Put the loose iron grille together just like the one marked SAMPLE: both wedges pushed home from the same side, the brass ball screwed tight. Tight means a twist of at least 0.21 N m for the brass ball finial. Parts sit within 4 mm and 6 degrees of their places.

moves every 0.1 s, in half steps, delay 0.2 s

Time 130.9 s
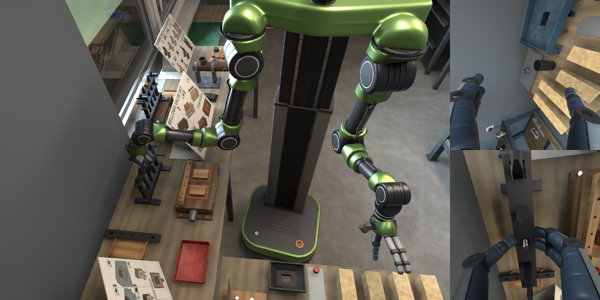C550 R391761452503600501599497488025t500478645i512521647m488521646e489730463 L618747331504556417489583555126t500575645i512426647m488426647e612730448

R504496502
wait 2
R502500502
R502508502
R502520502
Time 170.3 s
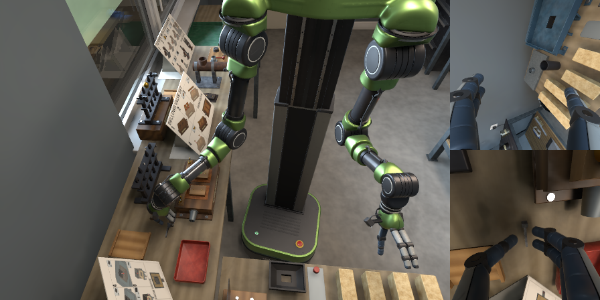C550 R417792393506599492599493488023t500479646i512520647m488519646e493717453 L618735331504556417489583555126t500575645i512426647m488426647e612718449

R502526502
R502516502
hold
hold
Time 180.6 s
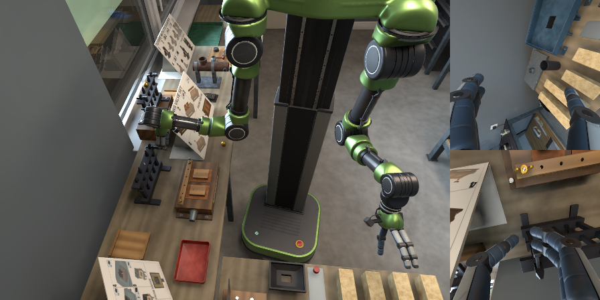C550 R413757477491599492481490402018t500481646i512517647m488517646e499719466 L618735331504556417489583555126t500575645i512426647m488426647e612718448

R502498502
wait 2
R498498502
R496498502
R490498503
R488500503
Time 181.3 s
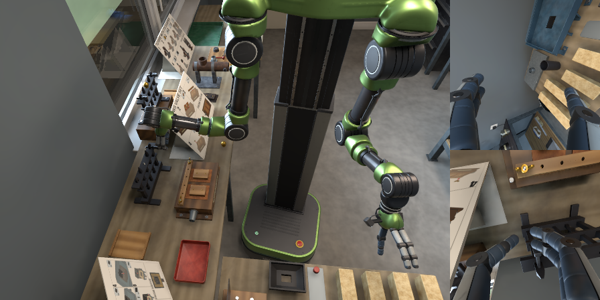C550 R413757477491599492481490402018t500481646i512517647m488517646e499719466 L618735331504556417489583555126t500575645i512426647m488426647e612718448

R486500504
R486498504
R486498504
R486498504
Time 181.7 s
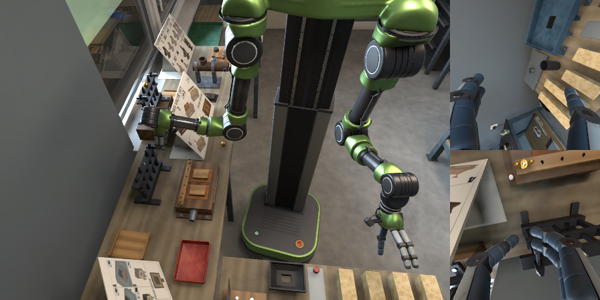C550 R411757477491599492481490402018t500481646i512517647m488517646e497718466 L618735331504556417489583555126t500575645i512426647m488426647e612718448

R486500504
R486498504
R488498503m500501501
R492498503
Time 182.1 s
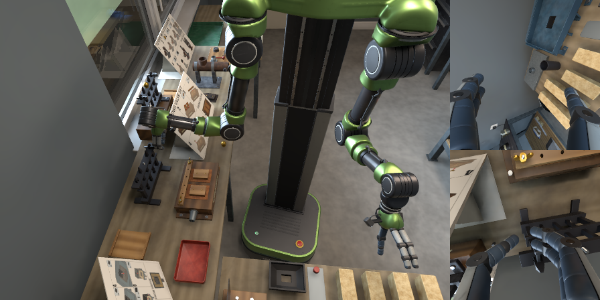C550 R408757478491599492481490402018t500481646i512517647m488517646e494718466 L618735331504556417489583555126t500575645i512426647m488426647e612718448

R496500502
hold
R504500502
R510500499
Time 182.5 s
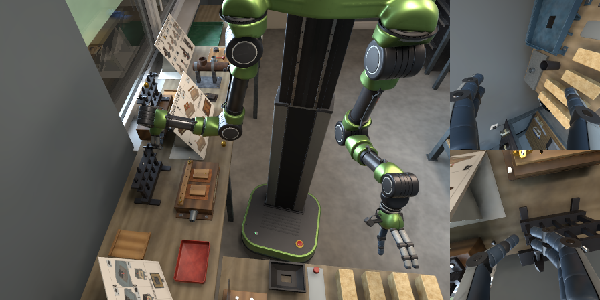C550 R406757478491599492482490402018t500481646i512517647m488517647e493718466 L618735331504556417489583555126t500575645i512426647m488426647e612718448

R520500498
R526496497
R528480497
R524466497
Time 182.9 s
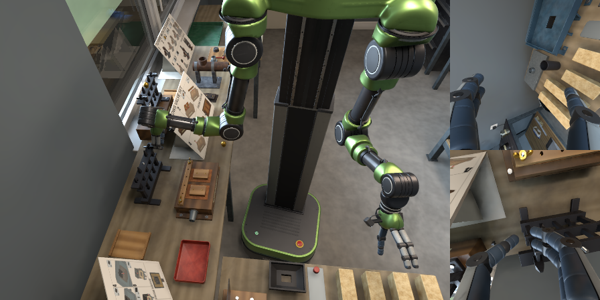C550 R408757478491599492481490402019t500481646i512517647m488517647e494718466 L618735331504556417489583555126t500575645i512426647m488426647e612718448

R518460500
R512464501
R508476501
hold
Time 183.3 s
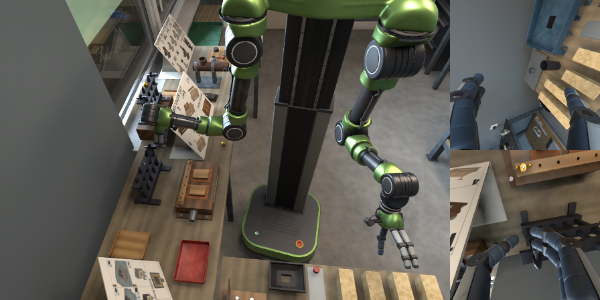C550 R412752477490599492481490402019t500481646i512517647m488517647e497718466 L618735331504556417489583555126t500575645i512426647m488426647e612718448

hold
hold
R500494498i500501500
R498490496t500499500
R489480491500498504500
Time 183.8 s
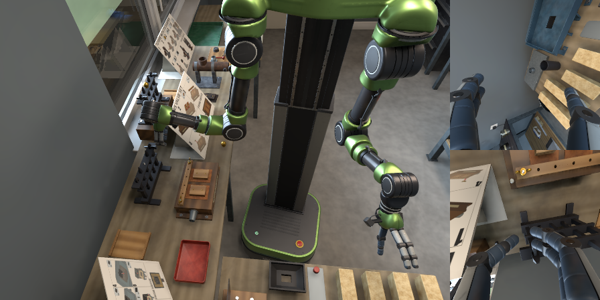C550 R412750477491599492481490402019t500481646i512517647m488517647e497718466 L618735331504556417489583555126t500575645i512426647m488426647e612718448

R478470486503496508500
R468454485504496514500
R462446488502500518500
R459448492497514528500
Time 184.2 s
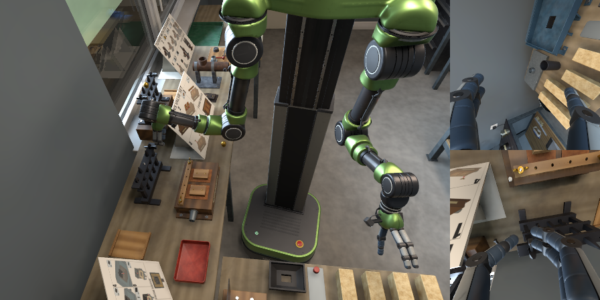C550 R411747475489599492483490402020t500481646i512518647m488517647e495718465 L618735331504556417489583555126t500575645i512426647m488426647e612718448

R460456498490532537500
R464470506483554546500
R469480509475568549500
R473488515471578549500
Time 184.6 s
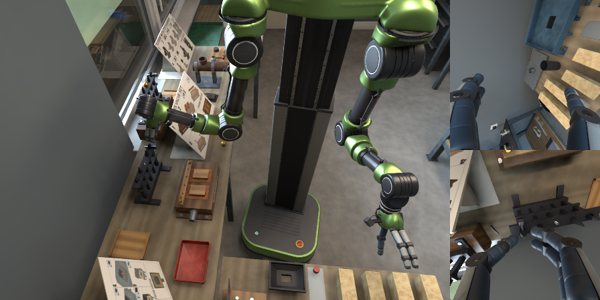C550 R403738473473596493477486404020t500481646i512518647m488517647e492718465 L618735331504556417489583555126t500575645i512426647m488426647e612718448

R476490519469582546500
R477496527468584542500
R475500533468586538500
R475506545467588532500
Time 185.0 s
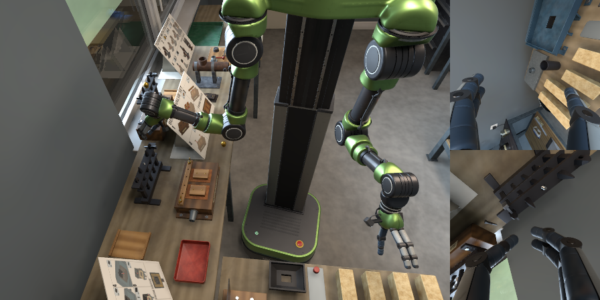C550 R397735475444583497446461426020t500481646i512518647m488517647e496718466 L618735331504556417489583555126t500575645i512426647m488426647e612718448

R474516557467588526500
R469528570464588520500
R465542580462588516500
R459554589461588510500
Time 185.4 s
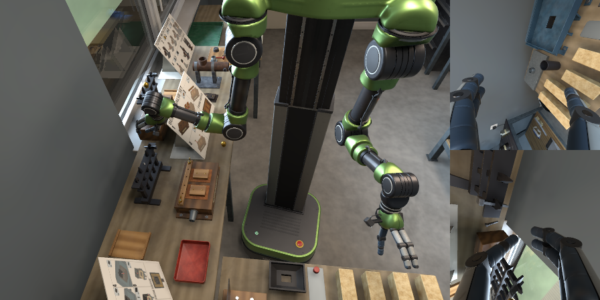C550 R391736483431571516428437471020t500481646i512518647m488517647e496718466 L618735331504556417489583555126t500575645i512426647m488426647e612718448

R460564591460588504500
R461568585459588496500
R466572574461586492500
R472574559462586486500
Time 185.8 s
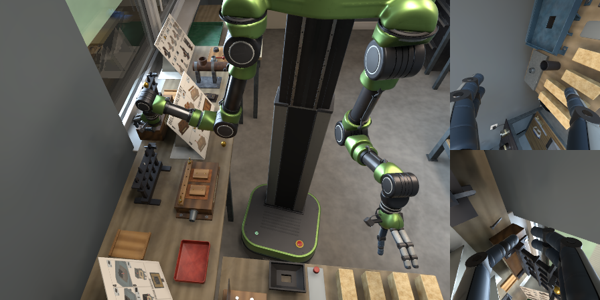C550 R384745498440572535432431526020t500481646i512518647m488517647e487717469 L618735331504556417489583555126t500575645i512426647m488426647e612718448

R481576546464586482500
R487580532466584480500
R494586519470578479500
R501590508476568483500
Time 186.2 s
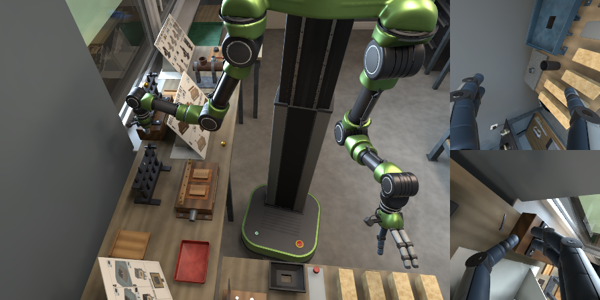C550 R379759509467585541454447571020t500481646i512518647m488517647e472711476 L618735331504556417489583555126t500575645i512426647m488426647e612718448

R506592499483556488500
R510588497489544491500
R510578495491534495500
R508558495496524498500
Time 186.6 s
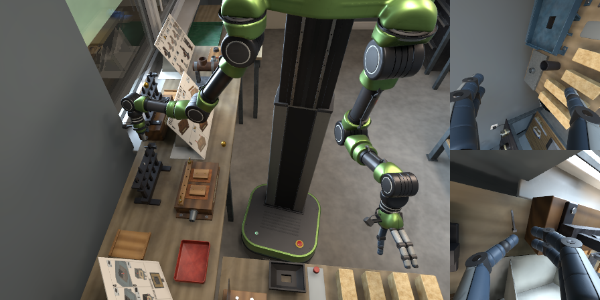C550 R379775511495593536485464592020t500481646i512518647m488517647e460705481 L618735331504556417489583555126t500575645i512426647m488426647e612718448

R506538497498516500500
R506520499
R502508500498504500500
hold
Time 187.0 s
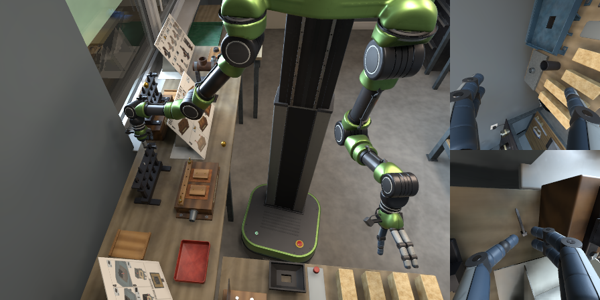C550 R380787510504594533501467594020t500481646i512518647m488517647e456702483 L618735331504556417489583555126t500575645i512426647m488426647e612718448

hold
hold
hold
hold
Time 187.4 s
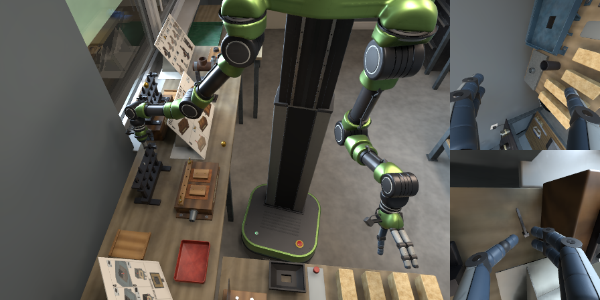C550 R380788510505595532503468595020t500481646i512518647m488517647e455701484 L618735331504556417489583555126t500575645i512426647m488426647e612718448

R504498500
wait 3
R504502502
R504510504500502502500
R507524507
